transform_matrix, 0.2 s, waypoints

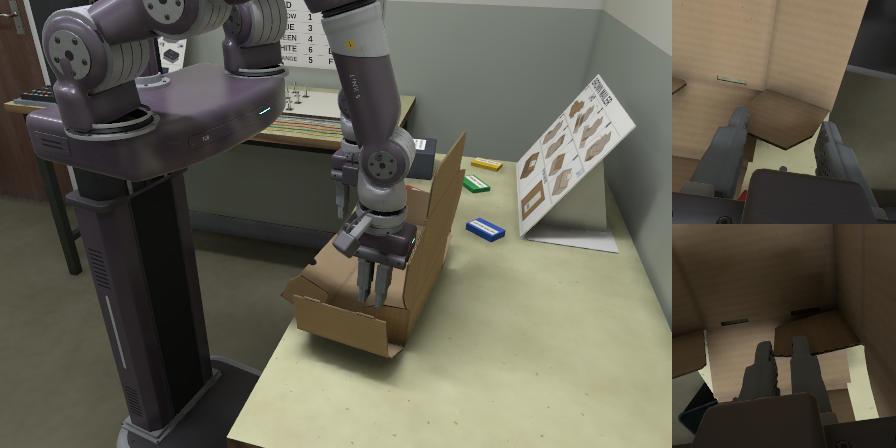R 447 -117 85, -4 0 -100, 100 3 -4, 15. L 326 108 85, 2 0 -100, -100 -2 -2, 54. Base. Camera 659 -697 549, -37 79 -49, 90 43 1
right matrix: -0.031 0.999 -0.038 0.447 1.000 0.030 -0.005 -0.117 -0.004 -0.038 -0.999 0.085; gripper: 0.015
left matrix: 0.018 -1.000 0.017 0.326 -1.000 -0.018 -0.001 0.108 0.001 -0.017 -1.000 0.085; gripper: 0.054
base: 0.000 0.000 0.000

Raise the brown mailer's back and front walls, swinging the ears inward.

right matrix: -0.029 0.999 -0.043 0.449 1.000 0.029 -0.004 -0.117 -0.003 -0.043 -0.999 0.080
left matrix: 0.013 -0.990 -0.140 0.338 -1.000 -0.013 0.000 0.108 -0.002 0.140 -0.990 0.077
